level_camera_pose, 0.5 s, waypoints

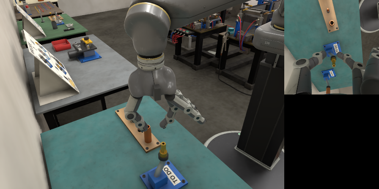R 10 379 426, 1 100 0, 99 -1 16, 32, tips 0 -29 176, 30 122 160, 0 27 178, -30 124 158. Camera 561, -3 55 83, 100 6 0
R502595357501600500599499516032t500500500i500500500m500500500r500500500

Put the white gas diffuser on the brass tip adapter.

R491604387502600502573497569033i500503497
